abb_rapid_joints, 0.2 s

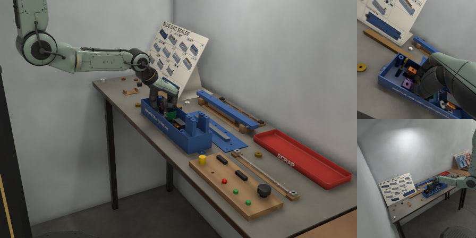R joints 1 -8 88 2 -46 6, 510 21 38, -4 9 -100, 99 -11 -5, 6, tips 20 38 148, 21 74 150, 8 52 90, -13 48 80. Torso joints 836. Base. Camera -225 -1154 671, 51 74 -43, 83 -56 2
MoveAbsJ [1.2,-7.6,88.3,1.7,-46.1,5.9], vmax, fine, tool0;
g_MoveTo 5.8;
Set_thumb [19.5,38.2,148.2];
Set_index [20.9,74.1,150.0];
Set_middle [8.1,52.0,89.6];
Set_ring [-13.2,48.5,79.9];
Set_torso [835.8];
Set_base [0.0,0.0,0.0];

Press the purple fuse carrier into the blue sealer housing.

MoveAbsJ [1.4,-7.3,87.9,2.1,-46.4,5.6], vmax, fine, tool0;
g_MoveTo 7.3;
Set_thumb [19.4,37.4,148.9];
Set_index [21.0,74.3,150.1];
Set_middle [8.0,52.3,90.0];
Set_ring [-13.3,48.5,80.2];
